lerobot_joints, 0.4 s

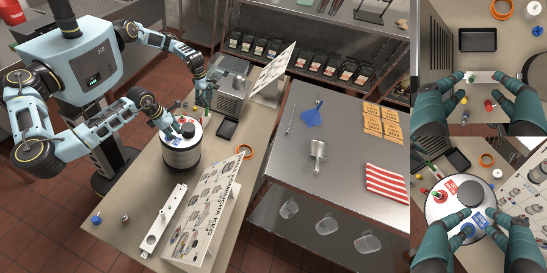R joints 82 40 -79 114 73 -72 114, 486 -34 1048, 33 34 -88, 77 -64 4, 22, tips 18 -19 131, 19 19 131, -19 19 131, -19 -19 131. L joints 21 59 -24 119 -127 87 -54, 476 301 953, 34 0 -94, -1 -100 0, 50, tips 19 33 131, 19 -32 131, -19 -32 131, -19 32 131. Torso joints 744. Base. Camera 780 -489 1682, -22 59 -78, 90 42 7
{"right_j1.pos": 81.5, "right_j2.pos": 39.9, "right_j3.pos": -79.0, "right_j4.pos": 113.9, "right_j5.pos": 73.1, "right_j6.pos": -72.3, "right_j7.pos": 113.7, "right_grip.pos": 19, "right_thumb_x.pos": 18.5, "right_thumb_y.pos": -19.2, "right_thumb_z.pos": 131.2, "right_index_x.pos": 18.6, "right_index_y.pos": 18.8, "right_index_z.pos": 131.2, "right_middle_x.pos": -18.6, "right_middle_y.pos": 19.2, "right_middle_z.pos": 131.0, "right_ring_x.pos": -18.6, "right_ring_y.pos": -19.1, "right_ring_z.pos": 131.3, "left_j1.pos": 20.9, "left_j2.pos": 59.2, "left_j3.pos": -23.8, "left_j4.pos": 119.3, "left_j5.pos": -127.4, "left_j6.pos": 87.4, "left_j7.pos": -53.7, "left_grip.pos": 44, "left_thumb_x.pos": 18.6, "left_thumb_y.pos": 33.4, "left_thumb_z.pos": 131.4, "left_index_x.pos": 18.6, "left_index_y.pos": -32.3, "left_index_z.pos": 130.7, "left_middle_x.pos": -18.6, "left_middle_y.pos": -32.3, "left_middle_z.pos": 130.7, "left_ring_x.pos": -18.6, "left_ring_y.pos": 32.2, "left_ring_z.pos": 130.7, "t1.pos": 743.8, "forward.pos": 0.0, "left.pos": 0.0, "turn_left.pos": 0.0}

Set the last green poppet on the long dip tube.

{"right_j1.pos": 76.2, "right_j2.pos": 50.2, "right_j3.pos": -79.8, "right_j4.pos": 103.5, "right_j5.pos": 82.0, "right_j6.pos": -69.2, "right_j7.pos": 82.0, "right_grip.pos": 19, "right_thumb_x.pos": 18.5, "right_thumb_y.pos": -19.3, "right_thumb_z.pos": 131.2, "right_index_x.pos": 18.6, "right_index_y.pos": 19.0, "right_index_z.pos": 131.2, "right_middle_x.pos": -18.6, "right_middle_y.pos": 19.8, "right_middle_z.pos": 131.4, "right_ring_x.pos": -18.6, "right_ring_y.pos": -19.6, "right_ring_z.pos": 131.6, "left_j1.pos": 21.0, "left_j2.pos": 59.2, "left_j3.pos": -23.9, "left_j4.pos": 119.3, "left_j5.pos": -127.4, "left_j6.pos": 87.6, "left_j7.pos": -53.7, "left_grip.pos": 44, "left_thumb_x.pos": 18.6, "left_thumb_y.pos": 33.4, "left_thumb_z.pos": 131.4, "left_index_x.pos": 18.6, "left_index_y.pos": -32.7, "left_index_z.pos": 130.7, "left_middle_x.pos": -18.6, "left_middle_y.pos": -32.7, "left_middle_z.pos": 130.7, "left_ring_x.pos": -18.6, "left_ring_y.pos": 32.6, "left_ring_z.pos": 130.7, "t1.pos": 743.3, "forward.pos": -0.1, "left.pos": 0.0, "turn_left.pos": 0.0}
